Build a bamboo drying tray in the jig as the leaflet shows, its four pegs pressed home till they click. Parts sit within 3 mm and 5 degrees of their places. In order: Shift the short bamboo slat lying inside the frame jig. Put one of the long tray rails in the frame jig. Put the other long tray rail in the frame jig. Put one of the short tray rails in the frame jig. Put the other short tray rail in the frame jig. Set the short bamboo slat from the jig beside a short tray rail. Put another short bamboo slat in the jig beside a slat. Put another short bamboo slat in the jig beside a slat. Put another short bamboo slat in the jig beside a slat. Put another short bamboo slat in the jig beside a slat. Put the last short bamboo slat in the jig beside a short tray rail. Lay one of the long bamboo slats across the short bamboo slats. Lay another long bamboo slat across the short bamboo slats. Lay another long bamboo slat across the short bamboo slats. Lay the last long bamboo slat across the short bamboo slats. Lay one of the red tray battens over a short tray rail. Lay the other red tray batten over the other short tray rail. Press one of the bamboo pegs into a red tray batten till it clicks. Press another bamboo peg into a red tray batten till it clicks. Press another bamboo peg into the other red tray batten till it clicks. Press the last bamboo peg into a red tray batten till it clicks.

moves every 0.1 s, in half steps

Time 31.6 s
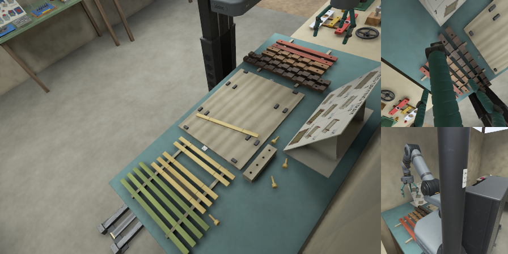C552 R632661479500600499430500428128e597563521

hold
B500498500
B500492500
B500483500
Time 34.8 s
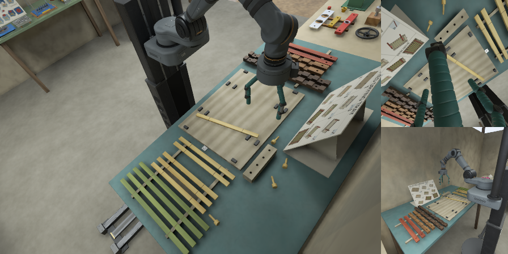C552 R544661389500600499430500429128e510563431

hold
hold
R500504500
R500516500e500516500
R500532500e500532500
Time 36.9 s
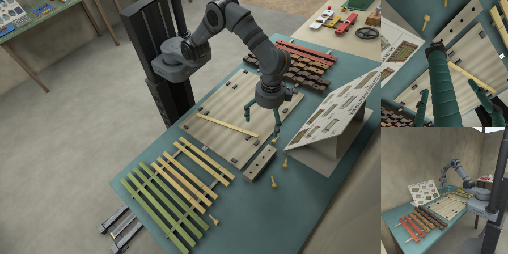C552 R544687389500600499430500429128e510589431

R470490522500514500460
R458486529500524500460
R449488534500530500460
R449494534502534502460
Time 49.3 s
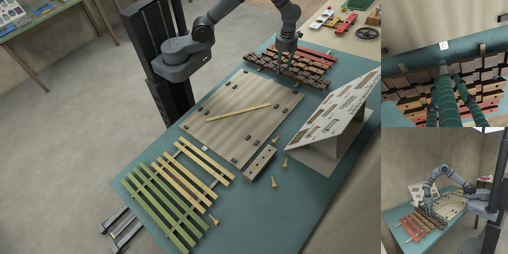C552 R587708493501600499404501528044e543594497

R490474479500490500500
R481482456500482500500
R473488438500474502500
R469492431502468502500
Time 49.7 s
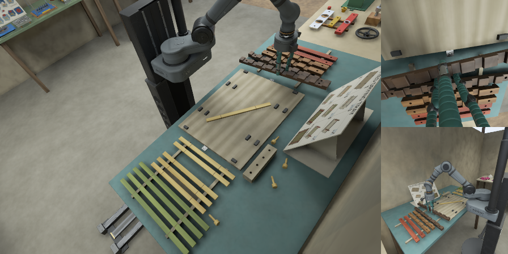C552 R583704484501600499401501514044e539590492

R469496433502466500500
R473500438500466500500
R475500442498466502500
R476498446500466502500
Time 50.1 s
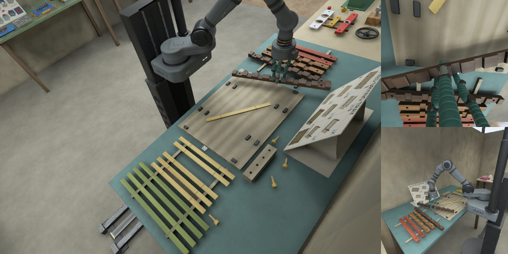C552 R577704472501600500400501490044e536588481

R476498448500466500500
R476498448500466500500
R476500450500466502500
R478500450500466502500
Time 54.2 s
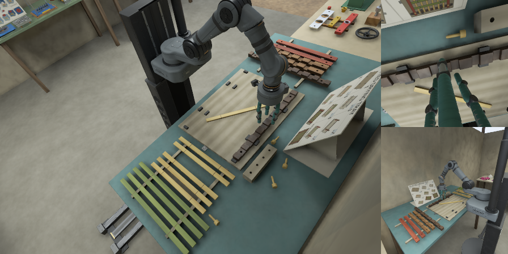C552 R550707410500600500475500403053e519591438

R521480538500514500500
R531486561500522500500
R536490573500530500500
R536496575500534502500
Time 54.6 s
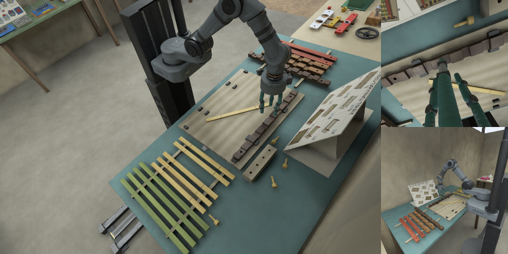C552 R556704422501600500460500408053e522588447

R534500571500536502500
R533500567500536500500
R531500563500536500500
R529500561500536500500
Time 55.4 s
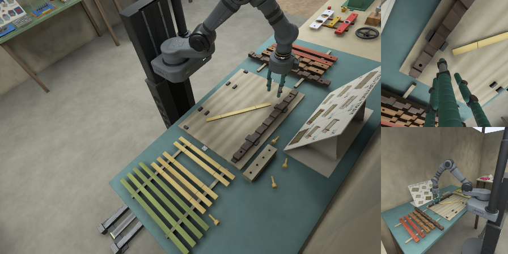C552 R570703449500600500419500441053e532588467

R528500554500536500500
R528500556500536500500
R528500556500534498500
R528500556500534500500
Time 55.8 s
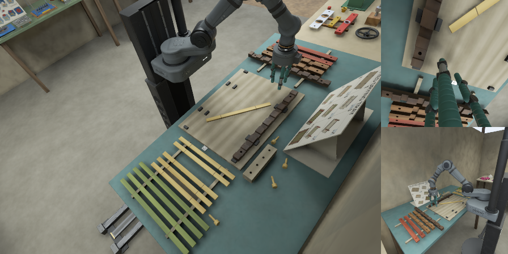C552 R576703461500600500406500466053e536589477

R529500559500536500500
R531500561500536500500
R531500563500536500500
R533500567500536500500
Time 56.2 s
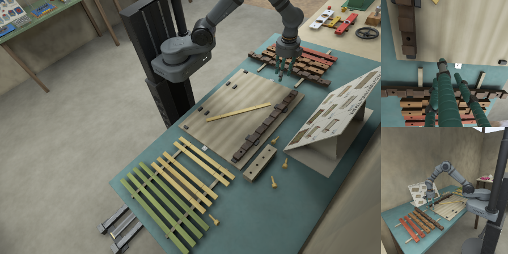C552 R582703475500600500400500493053e540591486

R536500575500536500500
R540500579500534498500
R540504577498528498500
R536506571500522500500
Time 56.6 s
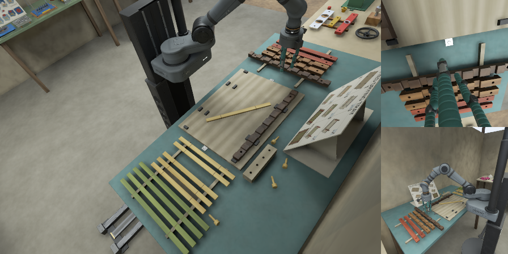C552 R591704493500600500402500522053e544595497

R528510556500512500500
R517514534500504498500
R509510517
hold
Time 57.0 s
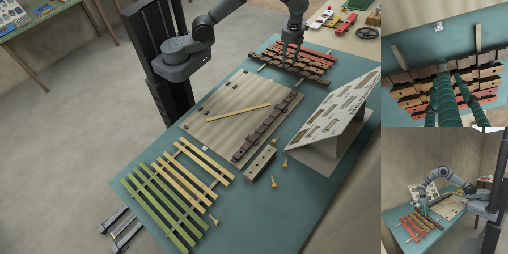C552 R596706502500600500404500528053e547599503

hold
hold
R500502498
R500506498
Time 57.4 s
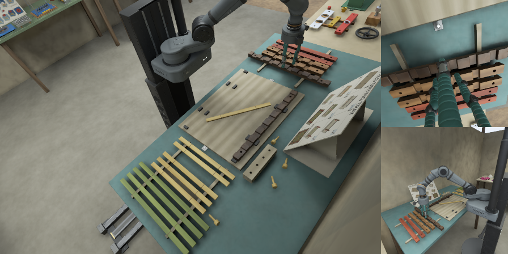C552 R596706502500600500404500527053e547599503

R498510496
R498512498
R500512498
R500510500
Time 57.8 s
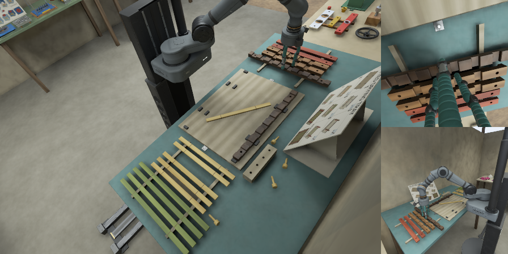C552 R596709502500600500404500527053e548600502

R500510500
R500510500
R500510500
R500510500
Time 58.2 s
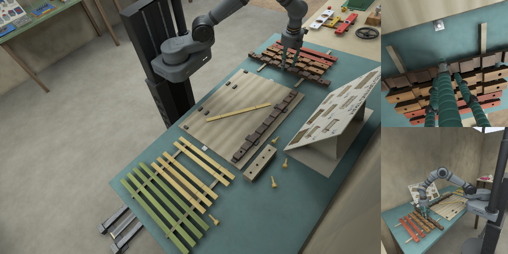C552 R596711502500600500404500527053e548602502

R500508500
R500506500
hold
R500500500
hold
R500500500500500500481
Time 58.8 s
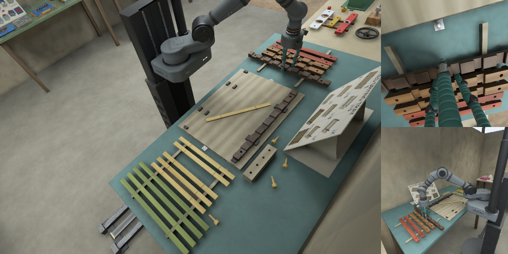C552 R596712502500600500404500528053e549602502

hold
hold
hold
hold
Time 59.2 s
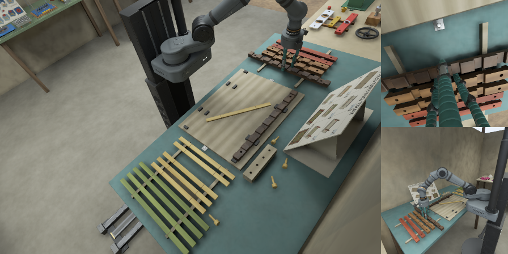C552 R596712502500600500404500528045e549602502

hold
hold
R500488500
R500472500
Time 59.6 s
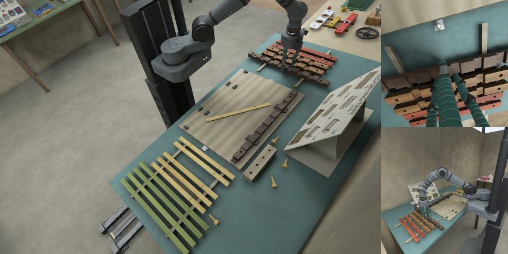C552 R596712502500600500404500528044e549602502

R496466498500498500500
R488470495500496500500
R465478487500488500500
R440484477500480500500
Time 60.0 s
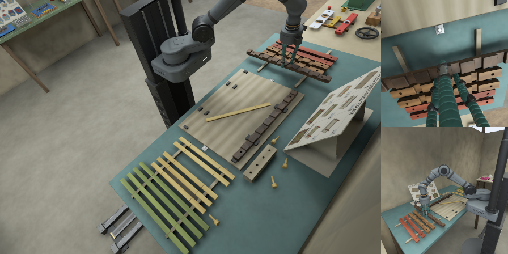C552 R594706501501600500403501525044e544596502

R422490470500474500500
R416494467500468502500
R418498467500464504500
R424498470500464504500
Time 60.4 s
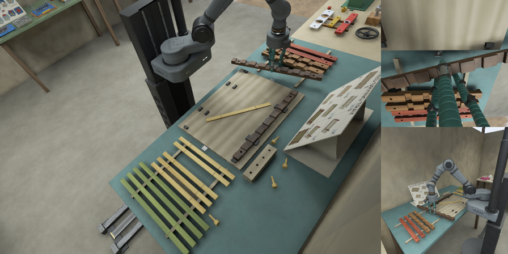C552 R575704493502600500400502498044e534586497

R430498472500464504500
R432500474500466504500
R434500475500466502500
R436498475502464502500
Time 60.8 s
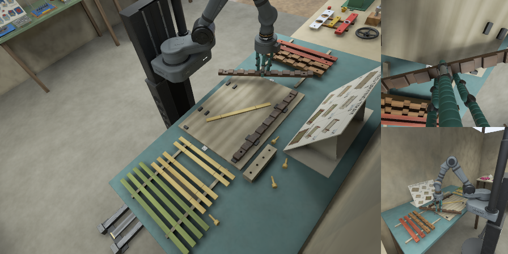C552 R560704487502600500404501471044e527581493

R438498477502464502500
R440500475500466502500
R444500477500470502500
R453498482500474502500
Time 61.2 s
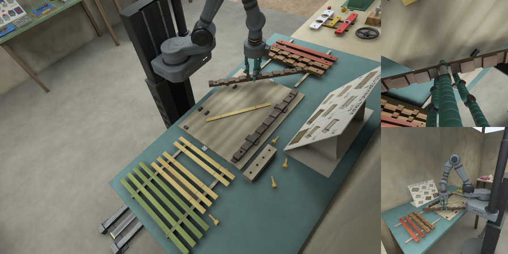C552 R548704482501600500414501449044e520577487

R459498485500476502500e482494501
R461500485500478502500e483498515
R463500489500480502500e480502518
R463500489498480502500e479502516
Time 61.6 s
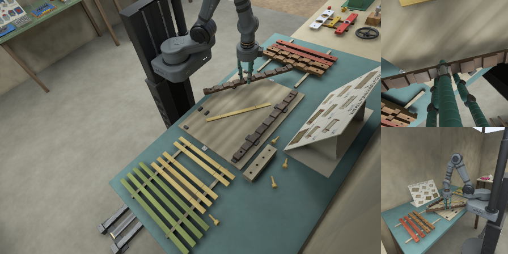C552 R539704479501600501425501434044e516576488

R459498485498478502500e475500514
R447498480498472502500e467500511
R436498477500468502500e459502509
R428498472500466502500e456502502
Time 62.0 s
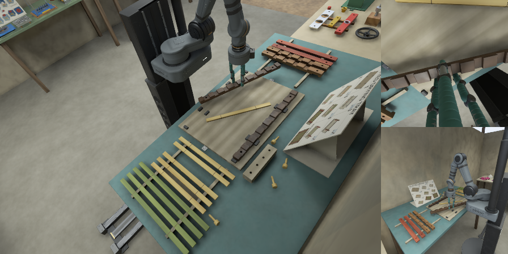C552 R526704474501600501443501418044e508576490

R422500470498466502500e454500496
R418500467498466502500e454502494
R416500467500468502500e453504488
R418504467500474502500e455504486
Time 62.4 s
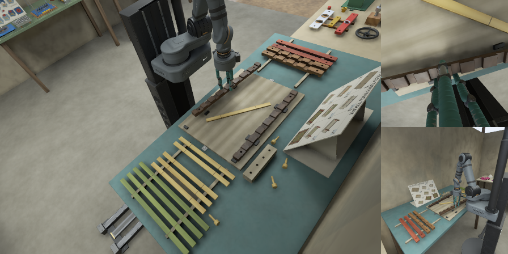C552 R511704468501600500465501407044e497576487

R428510472500482504500e463508487
R447514480e475512486
R469516487e485516489
R487510493498500502500e492510497
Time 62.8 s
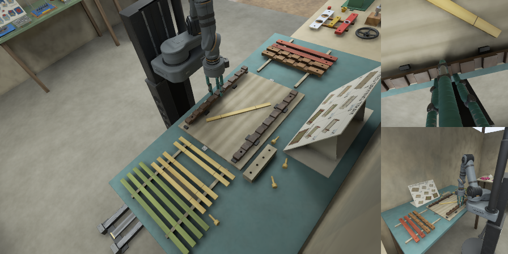C552 R497707462500600501475501403044e491579484

Re500502498
R498498500
hold
R500500500
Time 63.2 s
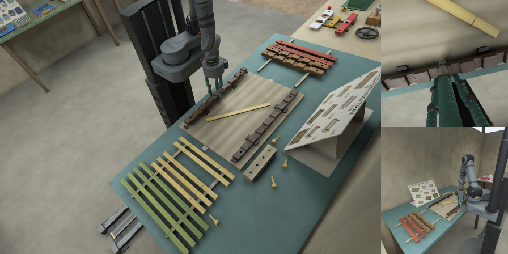C552 R496707462500600500476500403044e491579484

R500504498
R500508496498500500500e498508500
R500510498e498510500
R498512502e498512496
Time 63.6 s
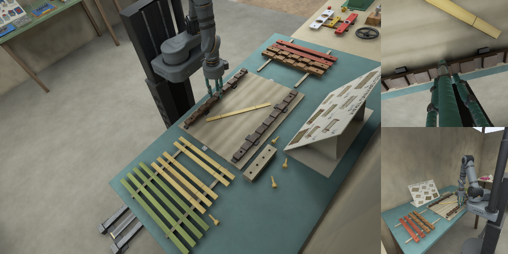C552 R496709461500600499475499403044e491581483

R500514500e498512496
R500512500e500512494
R500506500e498508502
R500504500500500500510e496506506
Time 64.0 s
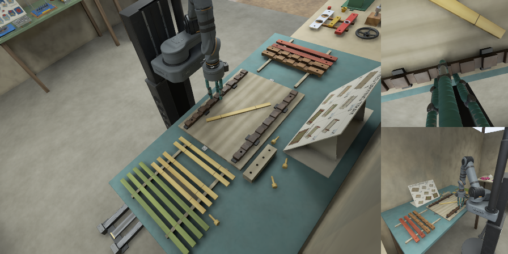C552 R496712461500600499475499403044e490583482

R500502500500500500509
hold
hold
hold
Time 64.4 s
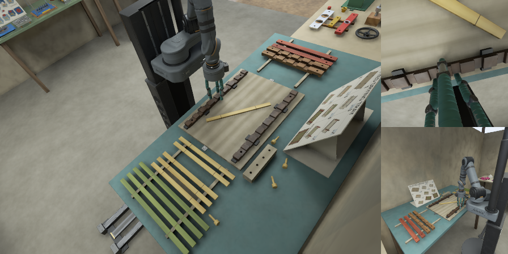C552 R496712461500600499475499403053e490583482

hold
R500482500
R500468500
R506468502500502500500
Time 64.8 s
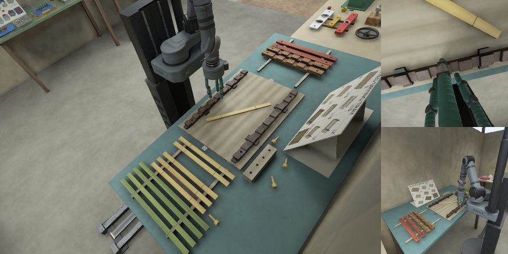C552 R496710461500600499475499403053e489581485

R515474507500506500500
R541480517500512500500
R564486529500520500500
R581492537500528500500
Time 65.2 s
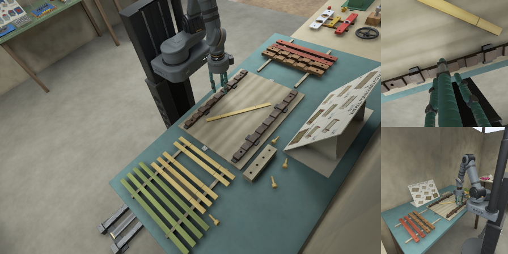C552 R505704465500600499466499406053e493578492

R589496541500534500500
R587500541502536500500
R583502539502536498500
R579500535500536496500
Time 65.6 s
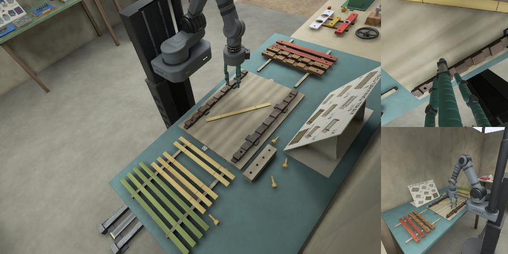C552 R524703474498600499442499418053e503580498

R575500534500538498500
R572500532500538498500
R570502530500536498500
R570502530500536498500e528520520
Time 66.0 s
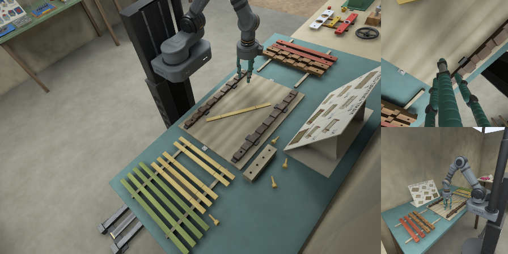C552 R540703481498600499422498438053e511583502

R570500532500536498500
R570500532500538498500
R570500530500538498500
R570502530500536498500
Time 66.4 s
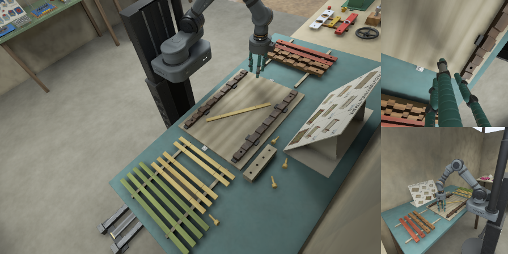C552 R555703488498600500407498463053e519588506

R570500530500536496500
R572500532500536496500
R573500534500536498500
R579502535500536498500
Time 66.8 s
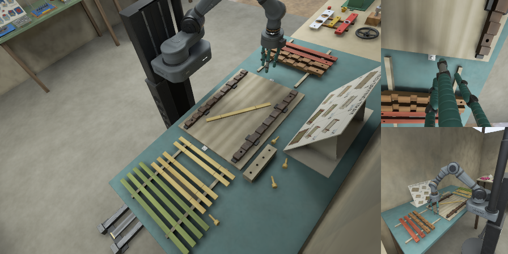C552 R571703496499600500400499491053e528593510

R585502535500536498500
R589500539500536498500
R591500542500534498500
R587504539500528498500
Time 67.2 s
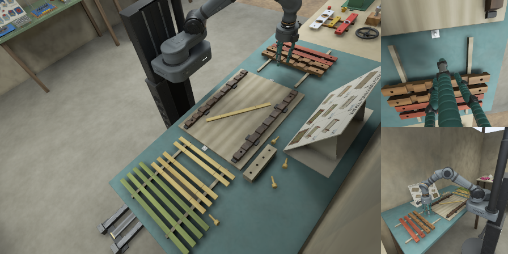C552 R591703505499600500402499518053e540603513

R579508535500520498500
R560512525500510496500
R539514515
R518508505
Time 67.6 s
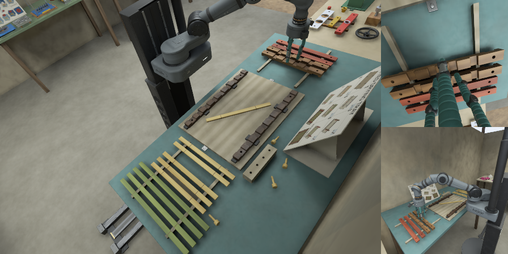C552 R604706511499600499404499528053e549613514

hold
hold
hold
hold
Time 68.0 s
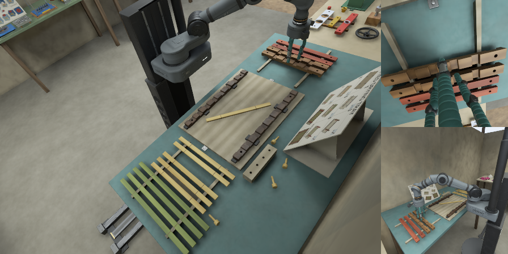C552 R605706511500600500404500528053e549613514

R502504500
R502508500
R500512498
R500512498
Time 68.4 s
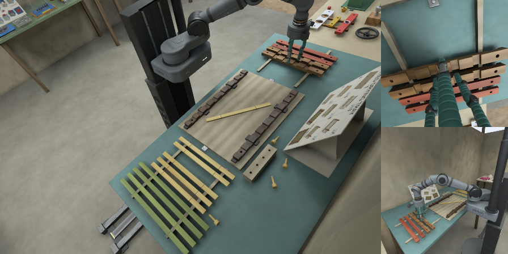C552 R605708511500600500404500528053e549614514

R500510500
R500510502
R500512500
R500512500
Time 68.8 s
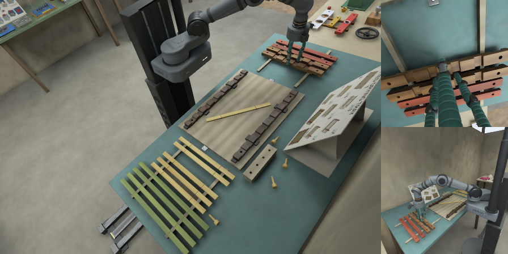C552 R605710511500600500404500527053e550615514

R500510500
R500508500
R500506500
hold
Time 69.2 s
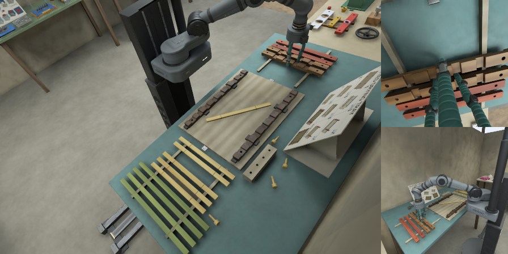C552 R605712511500600500404500527053e550616514

R500502500
hold
hold
R500500500500500500481
hold
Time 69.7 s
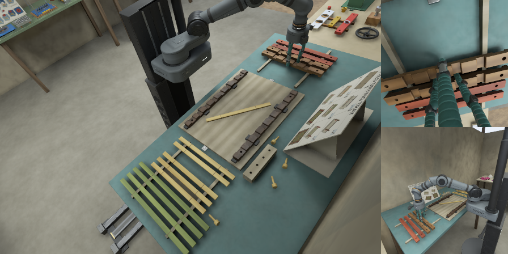C552 R605712511500600500404500527052e550616514

hold
hold
hold
hold
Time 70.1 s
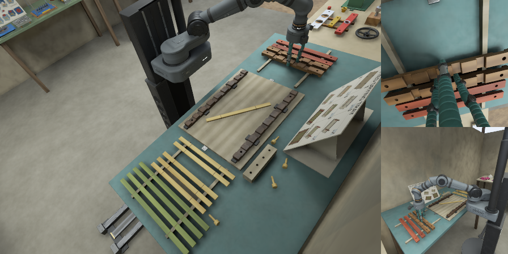C552 R605712511500600500404500527044e550616514

hold
hold
R500496500
R500482500e492494503
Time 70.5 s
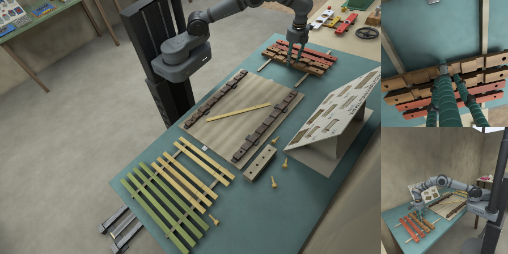C552 R605712511500600500404500527044e550616514

R498468498
R496464496
R487468489
R466474471
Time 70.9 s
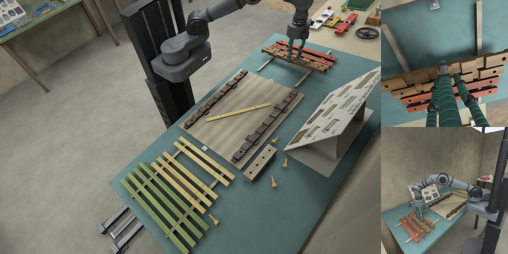C552 R603705509501600500404501527044e548612514

R446476453500498500500
R429484440
R421494433500498502500
R421498431
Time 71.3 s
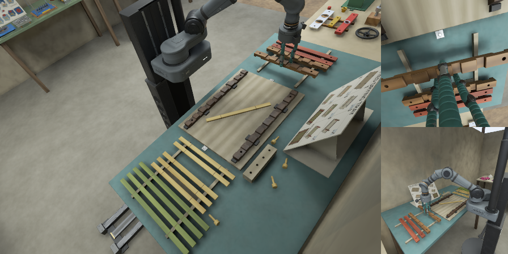C552 R589702497502600500403502526043e537601508

R421498431500498504500
R421500431e458476469
R423500434e460480469
R427502438e464484469
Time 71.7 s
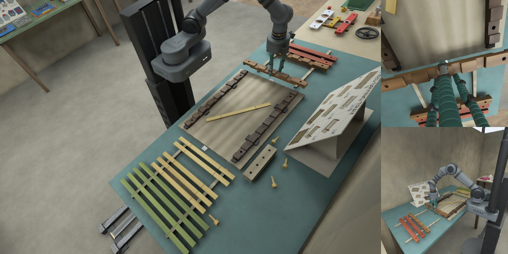C552 R574702483501600500403501525043e527594501

R438506445500498502500
R455510460
R472512476
R487508489
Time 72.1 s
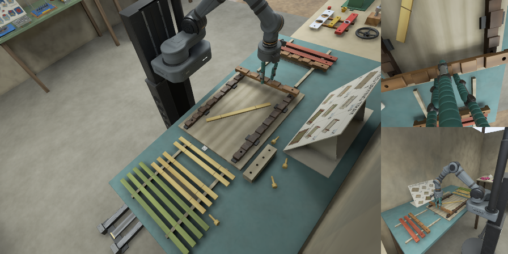C552 R561704472501600501403500524043e523592496

hold
hold
hold
R500504498
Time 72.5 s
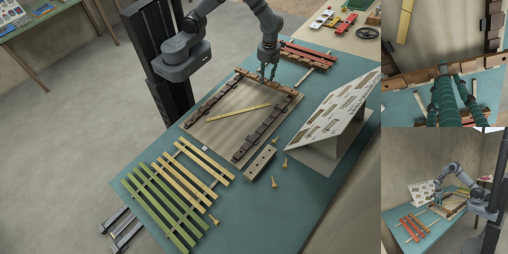C552 R561704472500600500403500524043e523593496

R500508496498500500500
R500512498
R498514500
R498518500
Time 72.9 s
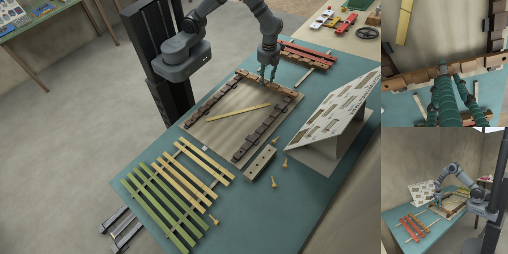C552 R561707471500600499403500524043e524594495

R500520500
R500514500
R500506502500500500510
R500500502500500500509
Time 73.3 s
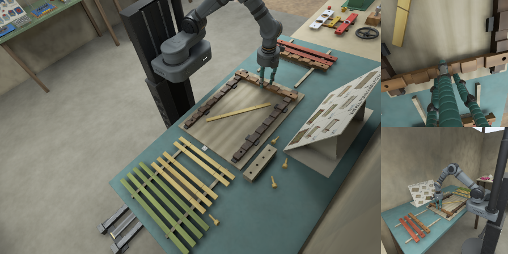C552 R561710471500600499403500524043e525596494

hold
hold
hold
hold
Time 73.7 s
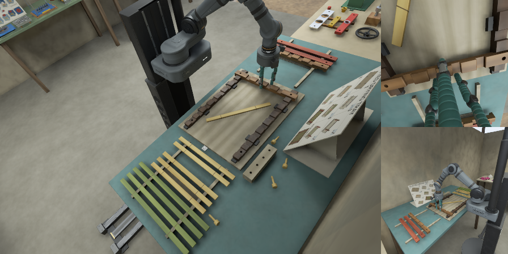C552 R561710472500600499403500524053e525596495

R500486500
R500470500
R500466500
R500470500
